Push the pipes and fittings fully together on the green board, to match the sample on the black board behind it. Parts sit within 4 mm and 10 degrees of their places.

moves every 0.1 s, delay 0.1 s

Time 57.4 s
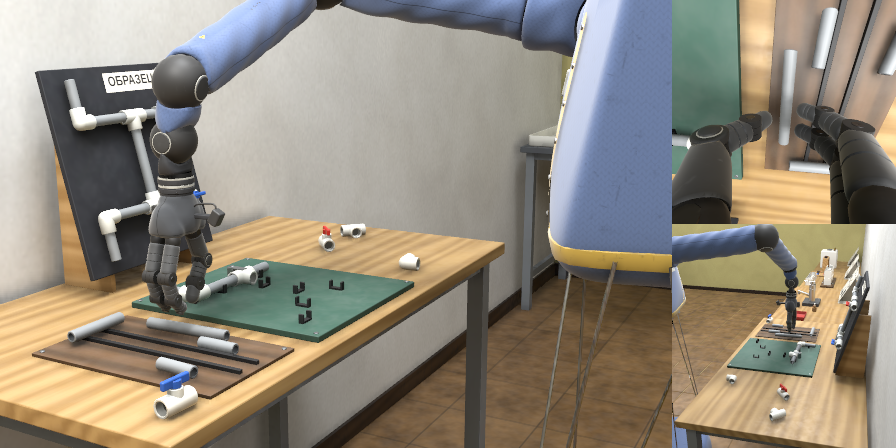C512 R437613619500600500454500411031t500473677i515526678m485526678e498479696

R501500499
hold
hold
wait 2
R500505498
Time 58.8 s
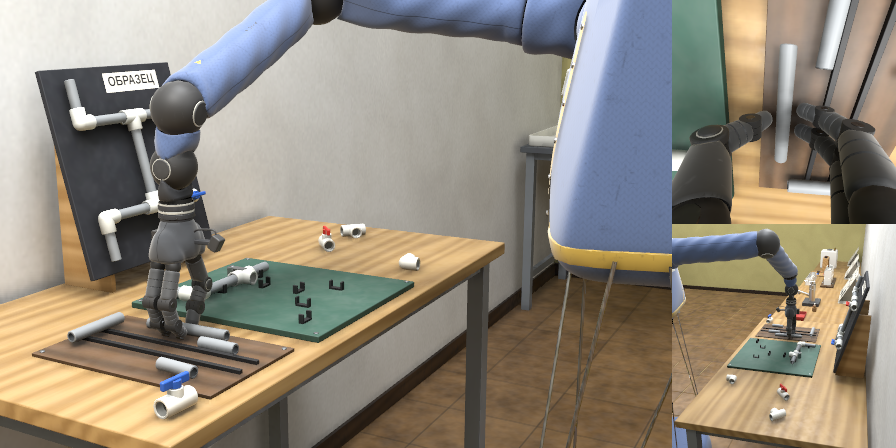C512 R437623618500600500454500411030t500473677i515525678m485525678e496486694

Rt500503500i500498500m500499500
Rt500505498i500495498m500496498
Rt500509496i500492497m500492497
R501500498t500516494i500486496m500487496
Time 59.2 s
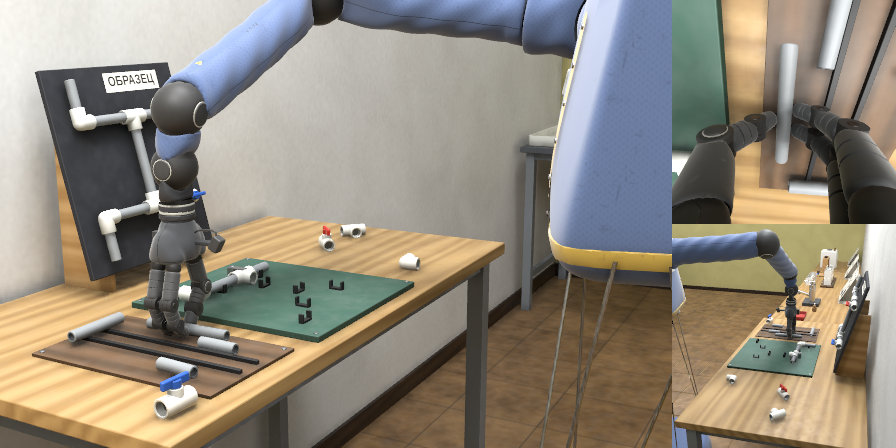C512 R437624619500600500454500411016t500480676i515519677m485519677e496486695

hold
hold
Ri500489496
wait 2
R501492499
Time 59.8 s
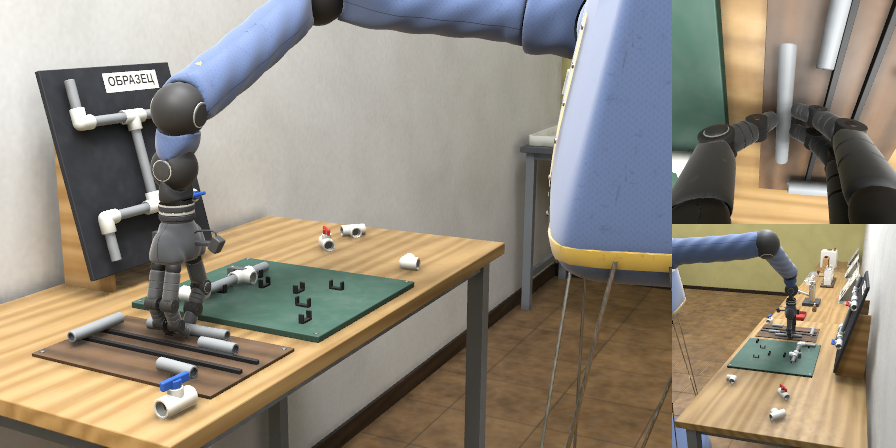C512 R437624618500600500454500411014t500481676i515517678m485518677e496486694

R502484500
R505477506
R510473514
R519475527e515481528
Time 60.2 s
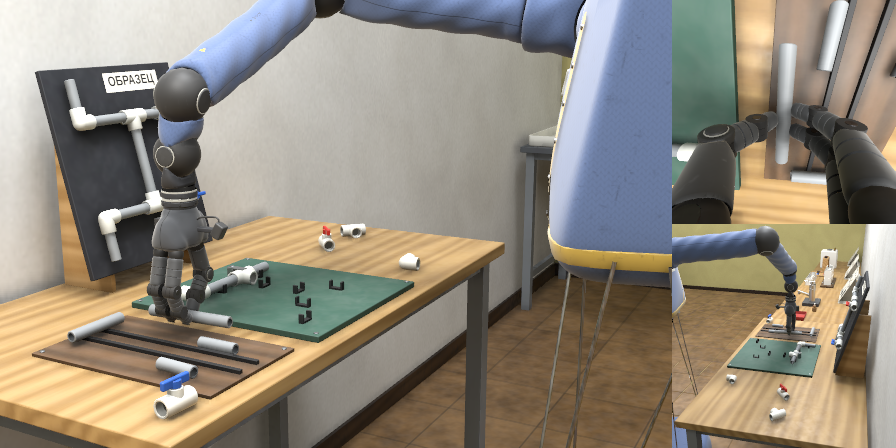C512 R439615622500600500454500411014t500481676i515517678m485518677e499480699

R528480538500501499500e521483539
R531485545e525488545
R532489546500501499500e527492546
R532493546500502499500e528495544
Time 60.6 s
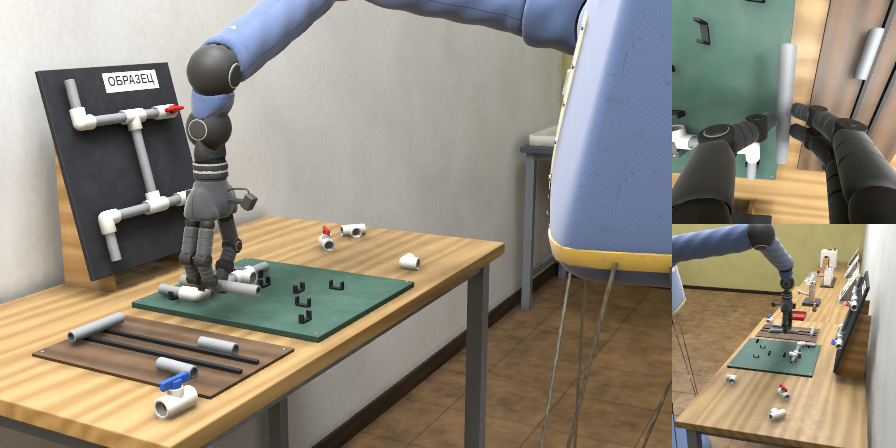C512 R452608640500600499453499412014t500481676i515517678m485518677e510473719

R532497546e529497542
R532500546501501499500e531501543
R533502545e532502541
R530505542501501499500e530503536
